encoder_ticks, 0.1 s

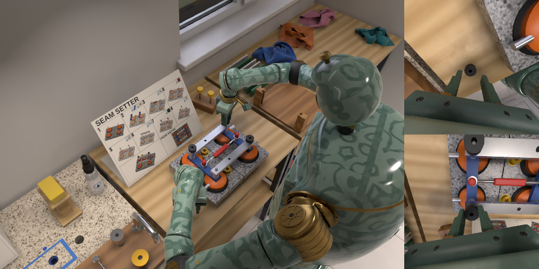R joints 61 43 -60 109 113 -127 -78, 445 -214 157, 0 0 -100, 0 100 0, 29. L joints 56 38 -75 110 93 -109 43, 396 155 61, -1 -1 -100, -86 -50 1, 43. Torso joints 365. Base. Camera 114 613 1123, 30 -57 -77, -87 -49 2
2741,2539,1367,3284,3334,600,1158,29,2688,2483,1194,3298,3112,806,2536,43,365,0,0,2048

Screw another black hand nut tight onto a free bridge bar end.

2738,2538,1368,3282,3330,602,1155,24,2688,2483,1194,3298,3112,806,2536,43,365,0,0,2048
